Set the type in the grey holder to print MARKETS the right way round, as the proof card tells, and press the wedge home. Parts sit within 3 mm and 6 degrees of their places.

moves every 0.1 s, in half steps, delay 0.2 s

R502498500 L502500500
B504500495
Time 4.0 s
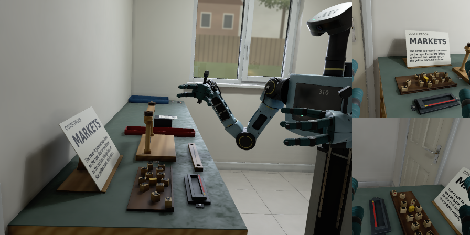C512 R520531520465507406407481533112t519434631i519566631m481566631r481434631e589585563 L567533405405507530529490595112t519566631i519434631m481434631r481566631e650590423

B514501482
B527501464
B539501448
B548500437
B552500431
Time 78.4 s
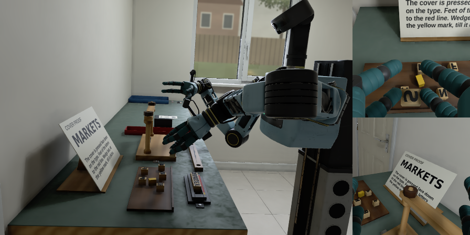C512 R500531554436507424424481562112t519434631i519566631m481566631r481434631e579585571 L499563451420560496494499600019t519517631i519482631m481482631r481518631e551513380

L527520487498444498500r500494499e445492576
L527520487498446498500m500506499e453478573
L527520487498446498500e459468576
L527520487498446498500e464466582
L527520489500444498500m500507498r500494498e470462579
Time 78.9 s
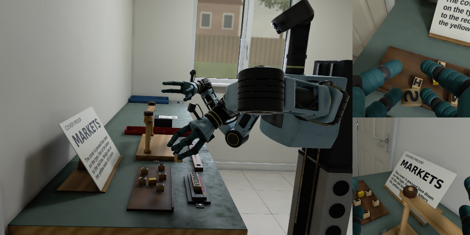C512 R500531554436507424424482562112t519434631i519566631m481566631r481434631e579585570 L503566448426560470462499593019t519517631i519482631m481482631r481518631e543512391

L527520489500444500500e474466581
L527520489500444500500e481464574
L527522489500446500500e485470572
L527522491500446498500r500493498e489470569
L527522491500446498500e492472565
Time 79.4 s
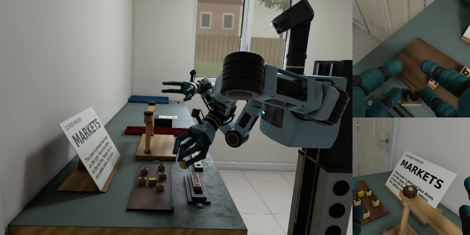C512 R500531554436507424424482562112t519434631i519566631m481566631r481434631e579585571 L509570445444560444429499570019t519517631i519482631m481482631r481518631e537504408

L527524491500446498500e494476565
L525524491500446500500e498476560
L525524493502446500500m500508497e500480558
L525524493502446500500e499490548
L526524495502446500500
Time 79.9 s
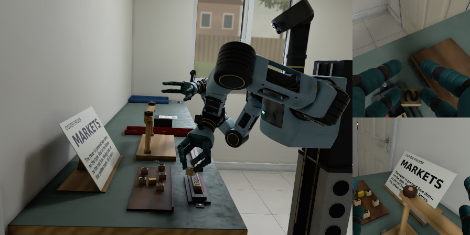C512 R500531554436507424424482562112t519434631i519566631m481566631r481434631e579585570 L513575443465560428410500544019t519517631i519482631m481482631r481518631e535500418

L526526495502446500500r500493497
L524532498502450500500
L522534498502458500500r500492497
L516528498502472500500
L510516499500484500500
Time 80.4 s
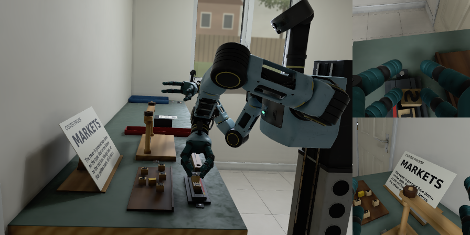C512 R500531554436507424424482562112t519434631i519566631m481566631r481434631e579585570 L519580442493561421400500509019t519517631i519482631m481482631r481518631e534501425

hold
hold
hold
hold
Lr500491498
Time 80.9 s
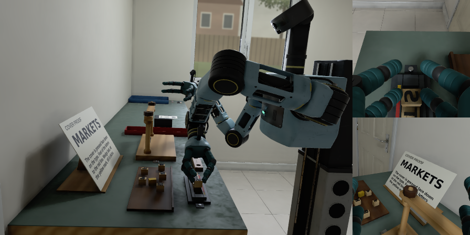C512 R500531554436507424424482562112t519434631i519566631m481566631r481434631e579585570 L521583442503561421400500496019t519517631i519482631m481482631r481518631e533505425

hold
L502500496
hold
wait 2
Lr500491497
hold
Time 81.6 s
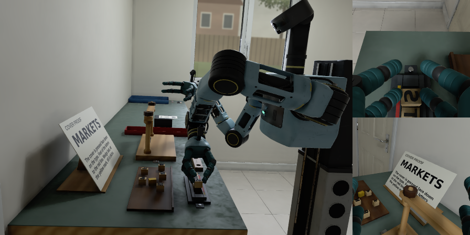C512 R500531554436507424424482562112t519434631i519566631m481566631r481434631e579585570 L521583442503561421400500496019t519517631i519482631m481482631r481518631e533505425

hold
L504508498502504502500
L504518496502508502500
L504524496
L504522496
L504520498500502500500m500509498
L502518500
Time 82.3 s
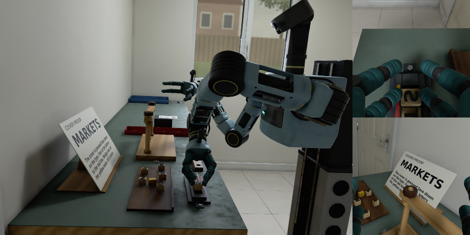C512 R500531554436507424424482562112t519434631i519566631m481566631r481434631e579585570 L521586442500562421400499499019t519517631i519482631m481482631r481518631e533506425

L502514500
L502512502t500506500i500494500m500503498r500497497
L502506500t500509500i500491500m500498498r500501498
Lm500496498r500503498
Lm500495499r500504499
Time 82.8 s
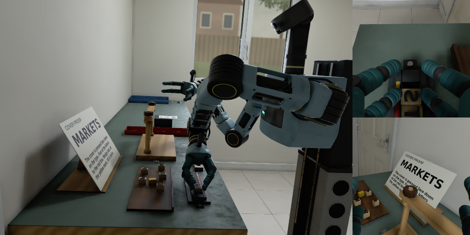C512 R500531554436507424424482562112t519434631i519566631m481566631r481434631e579585570 L521589442500561421400499500028t519522631i519478631m481481631r481519630e533508426

Lm500495500r500505500
Lm500495501r500505501
Lr500504501
Lr500503501
Lr500502501
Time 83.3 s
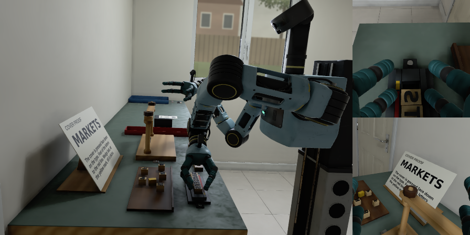C512 R500531554436507424424482562112t519434631i519566631m481566631r481434631e579585570 L521589442500561421400499500036t519526631i519474631m481475630r481524630e533508426

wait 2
L502480498
L498458498500502500500
L488432497500514500500
L474414497500526500500t500499500i500501500m500501500r500499500
L461402496500538500500t500496499i500507499m500506499r500493499
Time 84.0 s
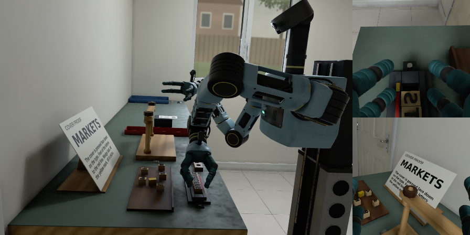C512 R500531554436507424424482562112t519434631i519566631m481566631r481434631e579585570 L520586442499562421400499500036t519526631i519473631m481474631r481527631e533507426

L451396497500546500500t500499500i500501500m500500501r500499500
L447396495498550500500t500495499i500508498m500507498r500493498
L445400495498552500500t500501500i500499500m500499500r500501500
L445404497498554500500m500499500
L445408497498554500500t500502501m500497501r500503501
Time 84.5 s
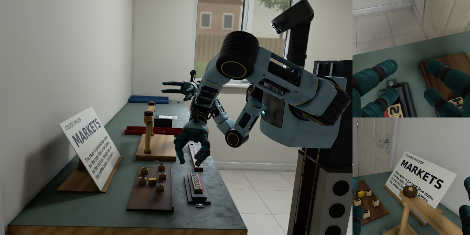C512 R500531554436507424424482562112t519434631i519566631m481566631r481434631e579585570 L510565442476562425405500530027t519522630i519479630m481479630r481522630e539492419

L446414499498554502500
L446420499500554502500
L446424499500554502500
L448430499500554500500e543470448
L450434501498554502500
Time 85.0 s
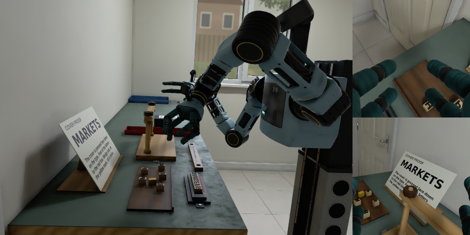C512 R500531554436507424424482562112t519434631i519566631m481566631r481434631e579585570 L499549442451562439422500562032t519524631i519476631m481476631r481524631e547483410

L450440503498554502500
L452444503500554502500
L452450503500552500500
L454456502500554500500
L454462504500554502500
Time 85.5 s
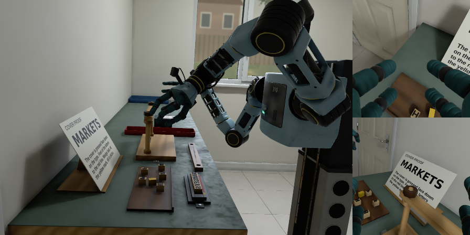C512 R500531554436507424424482562112t519434631i519566631m481566631r481434631e579585570 L488537443432562460449500586032t519524631i519476631m481476631r481524631e554480399

L456466506500554502500
L458472506500554502500
L461480508502554502500
L463486508502554502500
L465494507502554500500
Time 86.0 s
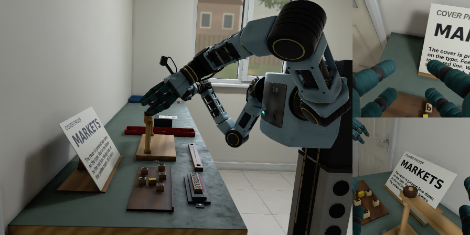C512 R500531554436507424424482562112t519434631i519566631m481566631r481434631e579585570 L479531445423562486482501598032t519524631i519476631m481476631r481524631e559484388

L467500509502554500500e516532462
L471508509502554500500e513532467
L475516510502554502500
L477522512502554502500
L481532512500554502500
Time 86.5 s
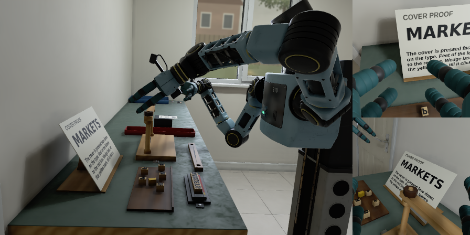C512 R500531554436507424424482562112t519434631i519566631m481566631r481434631e579585571 L472531448423562514518500598032t519524631i519476631m481476631r481524631e562490381

L485542514502554500500
L491550513502554500500
L495558515502552500500
L501568514502552500500
L510578515500554500500
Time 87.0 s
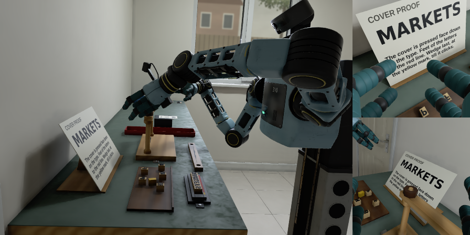C512 R500531553436507424424481562112t519434631i519566631m481566631r481434631e579585571 L469538451432562539549500587032t519524631i519476631m481476631r481524631e562496377

L516588517500554502500
L526598518500554502500
L534610517502554502500
L544618518502554500500
L552624515502552500500
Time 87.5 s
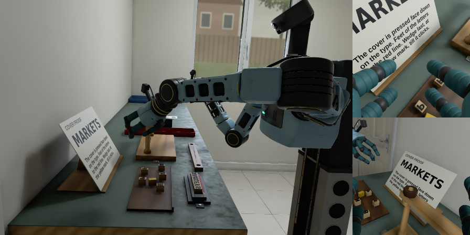C512 R500531553436507424424481562112t519434631i519566631m481566631r481434631e579585571 L472557455452562562579500562032t519524631i519476631m481476631r481524631e558511374

L556616515500544500500e492570501
L553604511500536502500e498554500
L545584510500528502500e498542502
L535568507500520500500
L522544504500512500500
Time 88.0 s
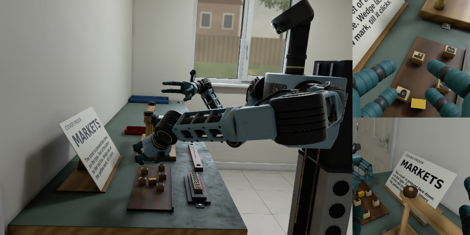C512 R500531553436507424424482562112t519434631i519566631m481566631r481434631e579585571 L482578458471562573593500537032t519524631i519476631m481476631r481524631e558525373

hold
hold
hold
hold
hold
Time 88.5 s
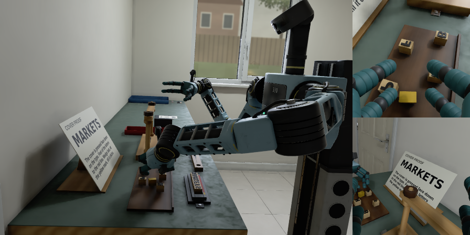C512 R500531553436507424424481562112t519434631i519566631m481566631r481434631e579585571 L485584459475561575595500532032t519524631i519476631m481476631r481524631e558528374

hold
hold
L502498502
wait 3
L500512500500502500500
L498526498500504500500
L498534498
L498534498
hold
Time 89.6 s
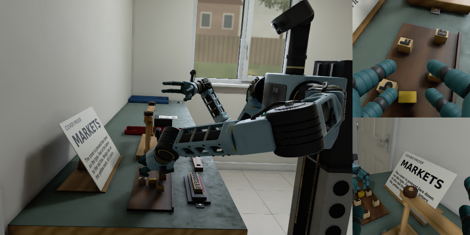C512 R500531553436507424424481562112t519434631i519566631m481566631r481434631e579585571 L485586459476562575595500531032t519524631i519476631m481476631r481524631e557528374

Lt500495500i500504500m500503501r500495500
L502520500500500498500
Lt500494500i500504500r500495500
L500516500i500504500m500499502r500496500
Lt500495498i500506498m500504499r500492498
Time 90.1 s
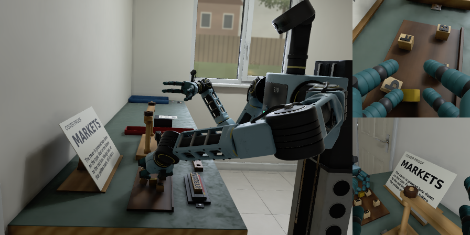C512 R500531553436507424424481562112t519434631i519566631m481566631r481434631e579585571 L485590459476562575595501530024t519519631i519479631m481483630r481521631e556531375

Lt500491496i500513495m500513495r500485494
L506492499t500501500i500501501m500501500r500498500
L504478500i500497502
L504460498t500505502m500501501
L517446492500504500500
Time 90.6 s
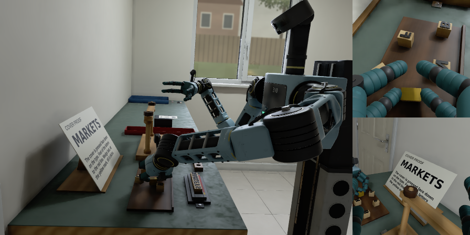C512 R500531553436507424424481562112t519434631i519566631m481566631r481434631e579585571 L484589459476561575595500530014t519516630i519485630m481481631r481519631e557531375

L538444482500508500500
L573454465500516500500m500503499
L602468450500522500500m500503499
L623482440500526500500r500497499
L630492435500530500500m500503499
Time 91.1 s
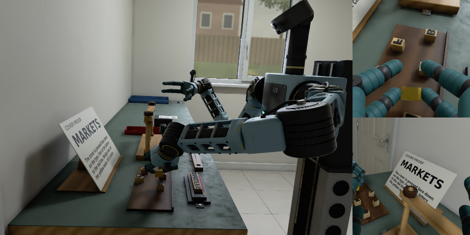C512 R500531554436507424424482562112t519434631i519566631m481566631r481434631e579585571 L493580454480562576597501525019t519518631i519483631m481481632r481519632e564527369

L625500440500528498500
L613506447500526498500m500504499r500496499
L588516457500522498500
L567524469502516498500
L540522482
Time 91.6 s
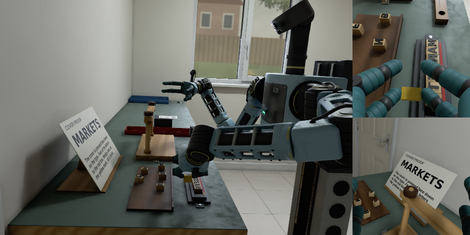C512 R500531553436507424424481562112t519434631i519566631m481566631r481434631e579585571 L516580443493562578600501509019t519518631i519483631m481482631r481519631e583527361

L521514492500506498500m500504499
Lr500495499
hold
Lm500505499
hold
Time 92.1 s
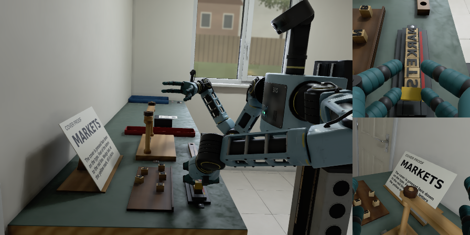C512 R500531553436507424424481562112t519434631i519566631m481566631r481434631e579585571 L520583441497562579600500504019t519518631i519483631m481482631r481518631e586527361

L502502500
L504510504500496500500m500505498
L505520506500490500500r500494498
L505524506
L502522504m500505498
L502520502
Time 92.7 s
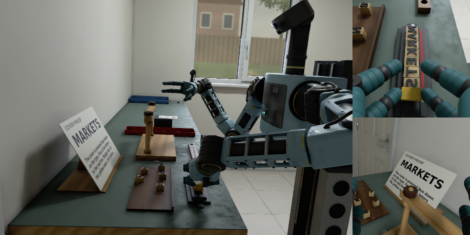C512 R500531553436507424424481562112t519434631i519566631m481566631r481434631e579585571 L521585441495562578600500507019t519518631i519483631m481482631r481518631e586527361

L502518502m500506498
L502514502
L502510502t500506500i500493500m500499498r500501498
Lt500509500i500491500m500495499r500505499
Lm500494499r500506499
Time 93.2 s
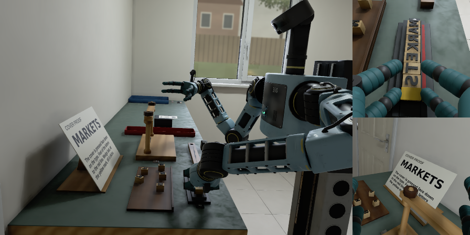C512 R500531553436507424424481562112t519434631i519566631m481566631r481434631e579585571 L521589442494562578600500508019t519518631i519482631m481482631r481518631e585528361

Lm500494500r500506500
Lm500496501r500505501
Lm500497501
hold
hold
L500492504
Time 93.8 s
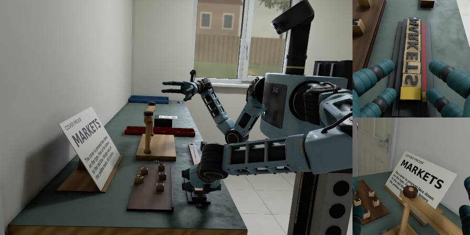C512 R500531553436507424424481562112t519434631i519566631m481566631r481434631e579585571 L521589442494562578600500508037t519527631i519474631m481474631r481526631e585528361

L501484506
L501478508
L501480506
L501486506
hold
hold
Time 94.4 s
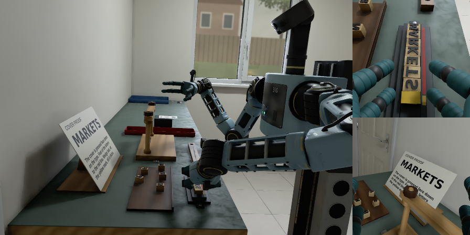C512 R500531553436507424424481562112t519434631i519566631m481566631r481434631e579585571 L521587442494562578600500508037t519527631i519474631m481474631r481526631e585528361

Lt500495500i500505500m500505500r500495500
L502498500
Li500505500r500495500
Lt500496500i500505500m500505500r500495500
Lt500496500i500505500m500504500r500495500
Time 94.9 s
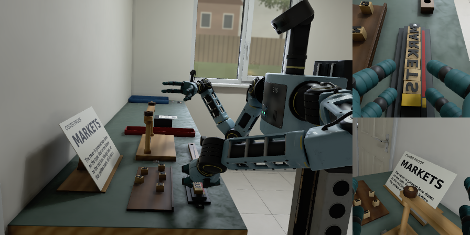C512 R500531553436507424424481562112t519434631i519566631m481566631r481434631e579585571 L520586443494562578600500508029t519522631i519477631m481477631r481523631e585528361

Lt500496500i500505500m500504500r500495500
Lt500496500i500505500m500504500r500495500
Lt500496500i500505500m500504500r500495500
Lt500496500i500505500m500504500r500495500
Lt500496500i500505500m500504500r500495500
